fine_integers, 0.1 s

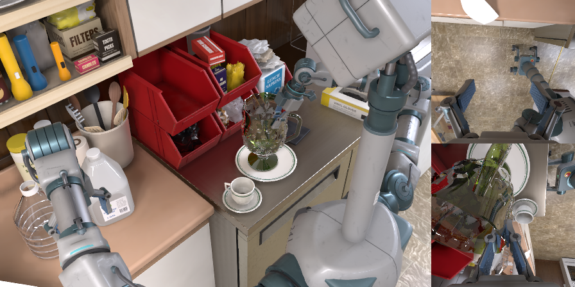R 480 -339 248, 28 27 -92, -93 30 -20, 6. L 366 394 480, 0 0 -100, 0 -100 0, 96. Base. Camera -224 539 1158, 57 -49 -66, -69 -72 -5
47955,-33888,24805,-16580,21882,648,636,36591,39383,47978,31404,22,41,9600,0,0,0

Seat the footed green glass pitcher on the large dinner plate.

47973,-33889,24738,-16577,21887,674,4253,36534,39404,47987,31394,22,48,9600,-4,-1,-1
